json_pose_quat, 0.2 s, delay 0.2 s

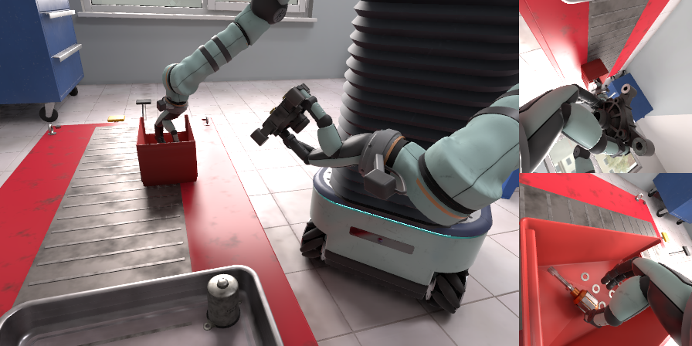R 242 -603 260, 6 24 -97, -13 -96 -25, 47, tips 13 9 105, 17 69 106, 4 69 105. L 493 -133 509, -2 -79 62, 35 57 74, 61, tips 13 -3 105, 17 -76 108, 4 -77 106. Camera 874 31 633, -78 -42 -46, -49 87 3
{"right": {"position": [0.242, -0.603, 0.260], "rotation": [0.123, -0.990, 0.068, -0.021], "gripper": 0.047, "thumb": [0.013, 0.009, 0.105], "index": [0.017, 0.069, 0.106], "middle": [0.004, 0.069, 0.105]}, "left": {"position": [0.493, -0.133, 0.509], "rotation": [0.884, 0.432, 0.070, -0.162], "gripper": 0.061, "thumb": [0.013, -0.003, 0.105], "index": [0.017, -0.076, 0.108], "middle": [0.004, -0.077, 0.106]}}

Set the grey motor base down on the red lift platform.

{"right": {"position": [0.247, -0.594, 0.356], "rotation": [0.128, -0.990, 0.054, -0.026], "thumb": [0.013, 0.010, 0.105], "index": [0.017, 0.070, 0.106], "middle": [0.004, 0.070, 0.105]}, "left": {"position": [0.494, -0.133, 0.509], "gripper": 0.046, "thumb": [0.016, -0.043, 0.097], "index": [0.016, -0.062, 0.108], "middle": [0.004, -0.063, 0.103]}}
